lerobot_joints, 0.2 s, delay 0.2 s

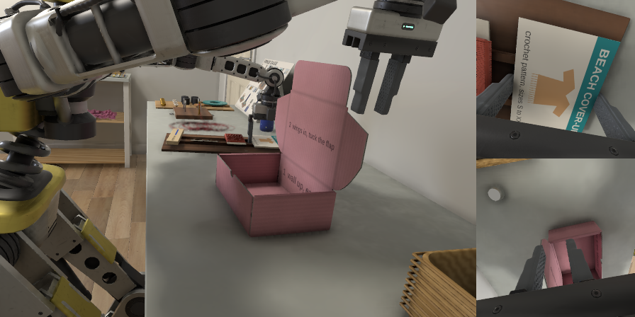R joints 109 45 -85 75 -74 107 -63, 496 -266 1035, -3 14 -99, -99 -13 1, 30. L joints 91 48 -103 59 -83 79 -84, 547 398 804, 0 0 -100, 100 -9 0, 105. Torso joints 311. Base. Camera 215 -724 1098, 20 93 -30, 98 -18 8
{"right_j1.pos": 108.5, "right_j2.pos": 45.1, "right_j3.pos": -85.3, "right_j4.pos": 74.5, "right_j5.pos": -73.7, "right_j6.pos": 107.4, "right_j7.pos": -63.3, "right_grip.pos": 27, "left_j1.pos": 90.7, "left_j2.pos": 47.9, "left_j3.pos": -103.0, "left_j4.pos": 59.2, "left_j5.pos": -83.3, "left_j6.pos": 79.3, "left_j7.pos": -84.4, "left_grip.pos": 95, "t1.pos": 311.2, "forward.pos": 0.0, "left.pos": 0.0, "turn_left.pos": 0.0}

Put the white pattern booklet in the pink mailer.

{"right_j1.pos": 108.5, "right_j2.pos": 45.2, "right_j3.pos": -85.3, "right_j4.pos": 74.6, "right_j5.pos": -73.7, "right_j6.pos": 107.4, "right_j7.pos": -63.3, "right_grip.pos": 27, "left_j1.pos": 92.1, "left_j2.pos": 48.0, "left_j3.pos": -102.7, "left_j4.pos": 59.4, "left_j5.pos": -83.2, "left_j6.pos": 81.0, "left_j7.pos": -84.4, "left_grip.pos": 92, "t1.pos": 311.3, "forward.pos": -0.1, "left.pos": 0.0, "turn_left.pos": 0.0}
